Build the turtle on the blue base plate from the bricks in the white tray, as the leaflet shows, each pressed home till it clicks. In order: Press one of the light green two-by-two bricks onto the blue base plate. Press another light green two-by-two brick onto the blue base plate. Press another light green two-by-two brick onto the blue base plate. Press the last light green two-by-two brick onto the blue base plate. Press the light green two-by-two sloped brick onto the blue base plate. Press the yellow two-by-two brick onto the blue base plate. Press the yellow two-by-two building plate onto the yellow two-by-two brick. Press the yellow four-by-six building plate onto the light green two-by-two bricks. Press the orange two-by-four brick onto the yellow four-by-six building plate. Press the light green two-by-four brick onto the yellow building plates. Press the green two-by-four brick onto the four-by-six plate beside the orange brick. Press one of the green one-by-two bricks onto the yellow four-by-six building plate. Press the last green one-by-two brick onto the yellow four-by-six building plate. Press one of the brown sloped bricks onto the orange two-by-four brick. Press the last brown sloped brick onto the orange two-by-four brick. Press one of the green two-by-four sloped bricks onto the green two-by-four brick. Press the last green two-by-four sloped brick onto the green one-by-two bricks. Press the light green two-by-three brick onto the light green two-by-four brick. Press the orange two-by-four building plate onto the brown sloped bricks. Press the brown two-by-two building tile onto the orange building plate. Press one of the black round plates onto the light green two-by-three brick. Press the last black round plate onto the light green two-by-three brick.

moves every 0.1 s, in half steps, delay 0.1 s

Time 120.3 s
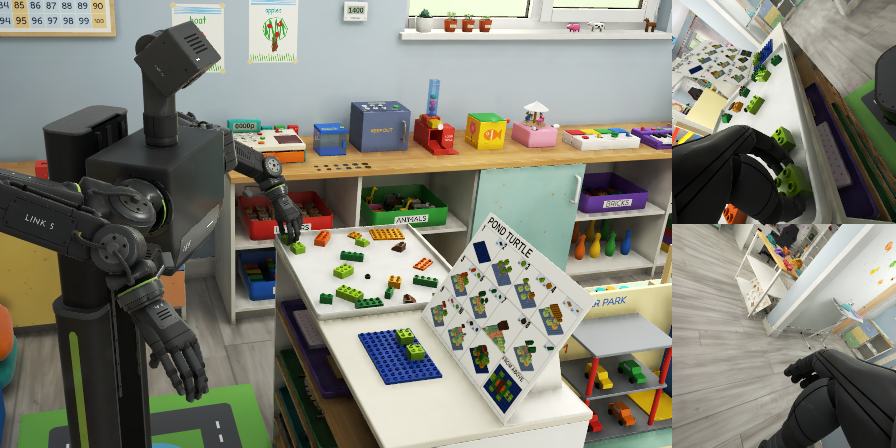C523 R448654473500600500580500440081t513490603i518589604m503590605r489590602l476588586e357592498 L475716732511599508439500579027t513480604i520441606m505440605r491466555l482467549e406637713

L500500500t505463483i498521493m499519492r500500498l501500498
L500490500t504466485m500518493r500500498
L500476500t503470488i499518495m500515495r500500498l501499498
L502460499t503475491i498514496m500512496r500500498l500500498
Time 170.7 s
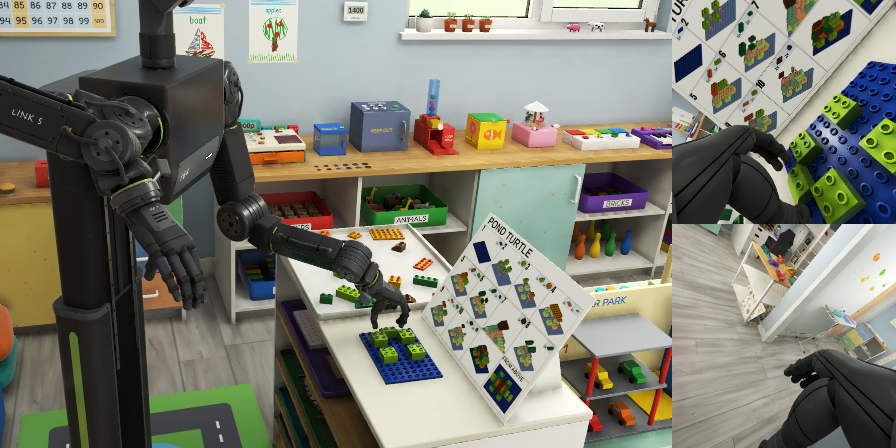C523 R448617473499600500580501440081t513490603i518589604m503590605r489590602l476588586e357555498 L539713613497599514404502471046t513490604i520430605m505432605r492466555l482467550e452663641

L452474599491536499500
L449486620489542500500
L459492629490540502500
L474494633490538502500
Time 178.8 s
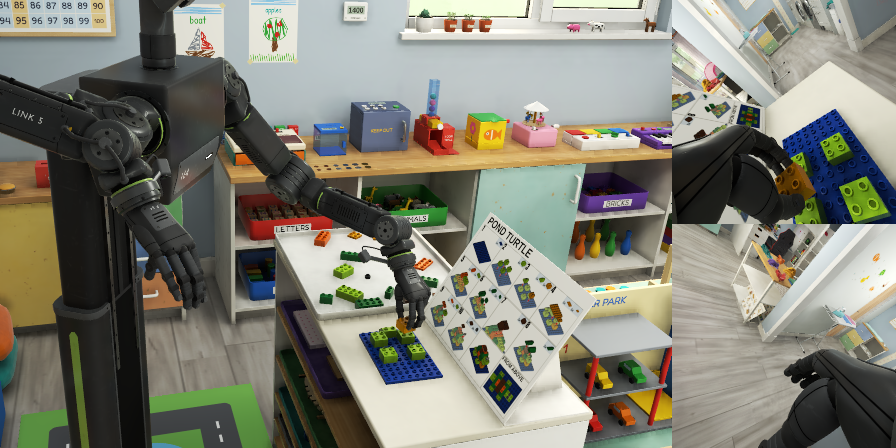C523 R448617473499600500580501440081t513490603i518589604m503590605r489590602l476588586e357555498 L547704602500600499450501586026t513479604i520441606m505441605r491464547l482465543e478649666

L497514408500534500500t502476492i499512497m500511496
L497526434499526498500t502478493
L499528461499516498500t502480494i499510497m500510497
L497520482t502482495i499509498m499508498
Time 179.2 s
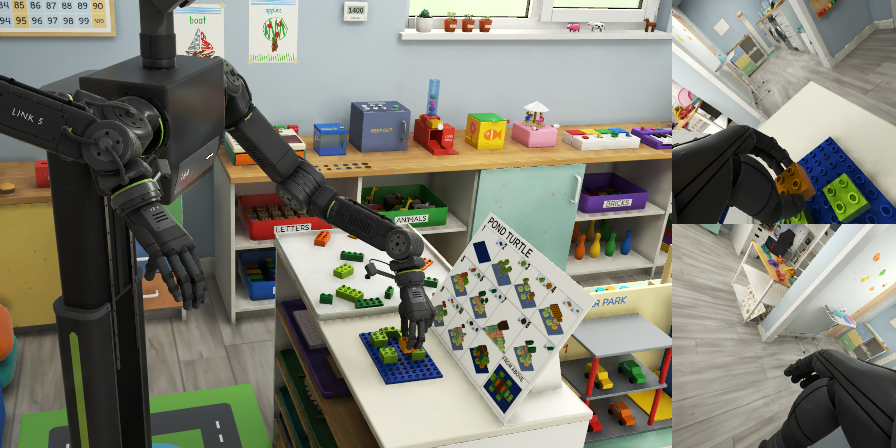C523 R448617473499600500580501440081t513490603i518589604m503590605r489590602l476588586e357555498 L547707584499600499470501595026t513480604i520441605m506441605r491464547l482465543e485647652

Lt502483496i499508498
L498504501t501485496m499507498
hold
Lt501485496i499508498m500507498
Lt502482495i499509498m500508497
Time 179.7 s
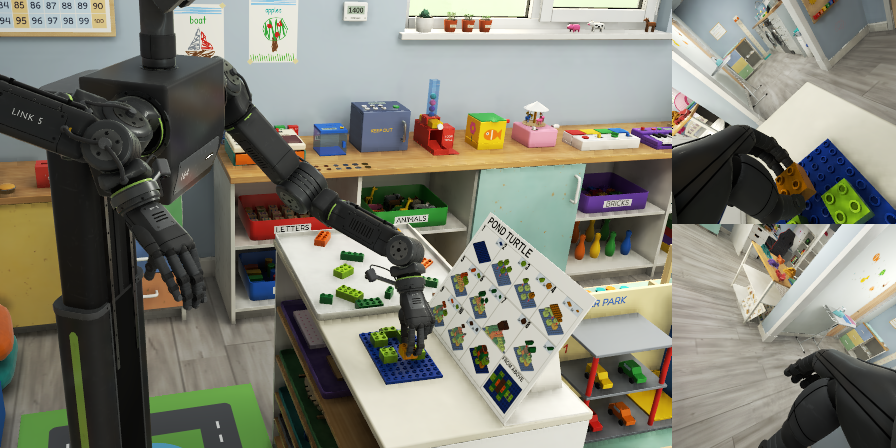C523 R448617473499600500580501440081t513490603i518589604m503590605r489590602l476588586e357555498 L547708583499600499472501596027t513480605i520441605m505441605r491464547l482465543e486647649

L500504500500502500500t502480494i499510497m500509496
L502506499501502497500t502479494m500510497
L502514499t502479493i498511497
L501522502t502476492i498512497m499511496
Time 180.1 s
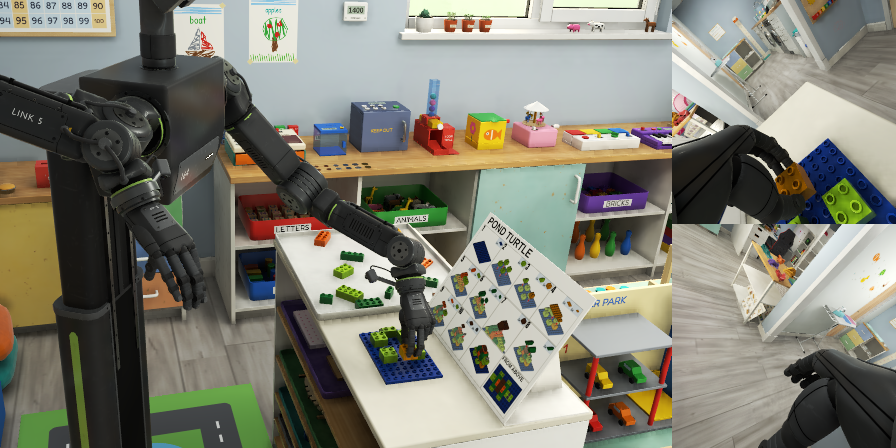C523 R448617473499600500580501440081t513490603i518589604m503590605r489590602l476588586e357555498 L547709583500600499473501596026t513480605i520441605m505441605r491464547l482465543e486647648

L499526503t502475492
L499526503i499513497
L497520503t502476492m500511496
L498514505t502477492i499512497
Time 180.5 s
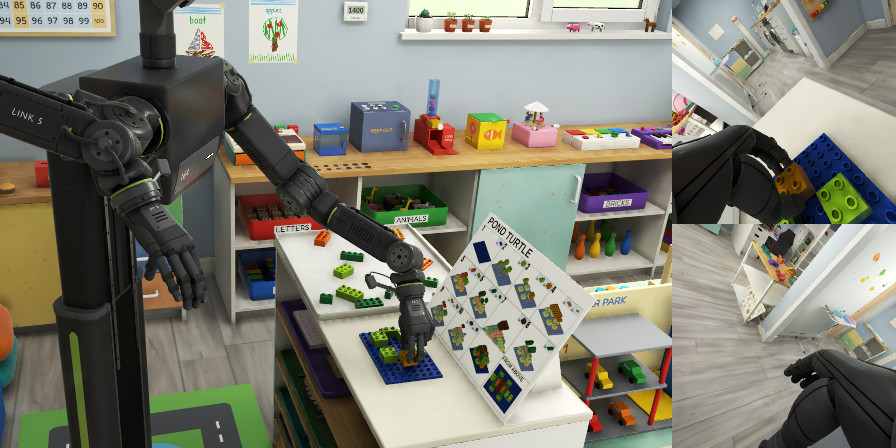C523 R448617473499600500580501440081t513490603i518589604m503590605r489590602l476588586e357555498 L548713583500600499473501596026t513480605i520441605m505441605r491464547l482465543e486647647

Lt502478493m500510497
L500506504t502479493i499511497m500509497
L499506503t502480494i499510497
L499506503t502481494
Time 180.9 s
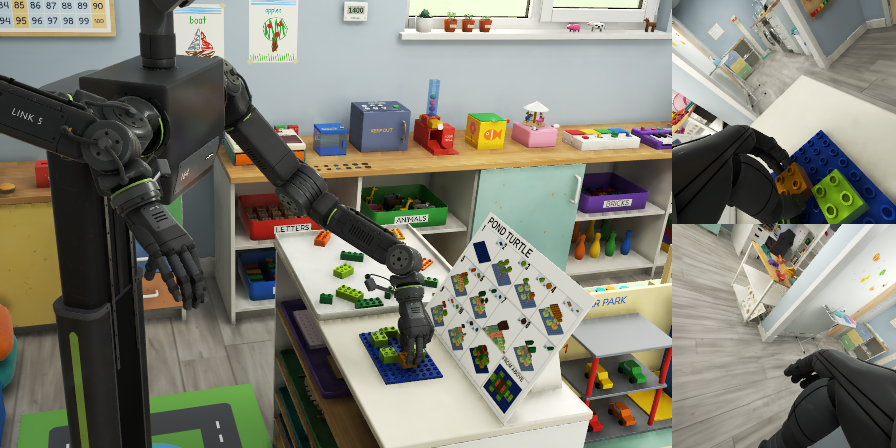C523 R448617473499600500580501440081t513490603i518589604m503590605r489590602l476588586e357555498 L547714583500600499473501596026t513480604i520441605m505441605r491464547l482465543e486647646

L499506503i499510498
L499508503
Lt502479494i499511498
hold
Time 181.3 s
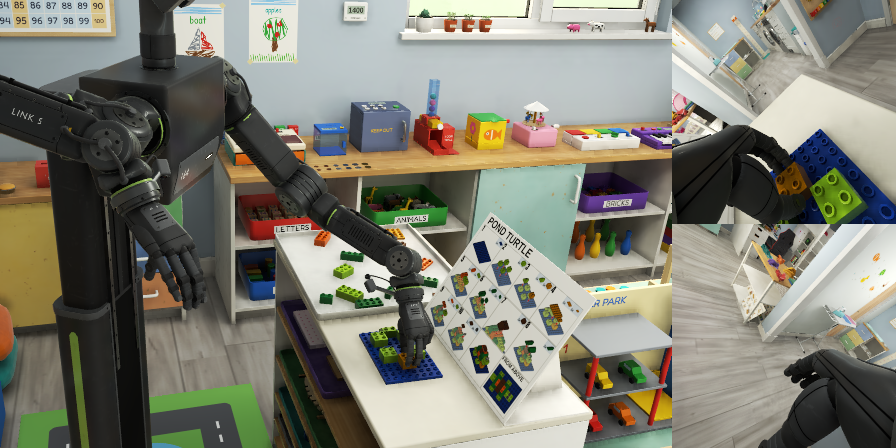C523 R448617473499600500580501440081t513490603i518589604m503590605r489590602l476588586e357555498 L547715583500600499473501596026t513480604i520441605m506441605r491464547l482465543e486647646

hold
L501508502t501480494i498510497
L499512503t501481494m499508497
L499516503
L499518503t502477493i499511497m499510497
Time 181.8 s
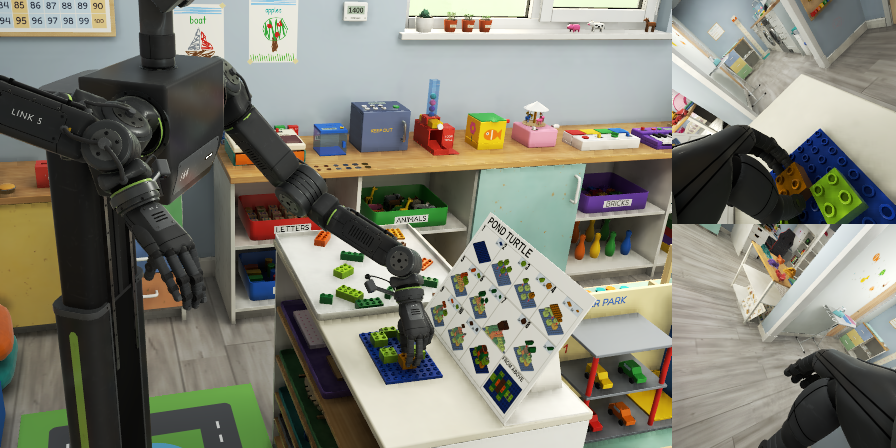C523 R448617473500600500580501440081t513490603i518589604m503590605r489590602l476588586e357555498 L547715583500600499473501596026t513480604i520441605m505441605r491464547l482465543e486647645

L499520503t504469488i499515496m500514495
L501520502t504466486i499517495m500516494
Li498517495
L499516503t504467486m499515495
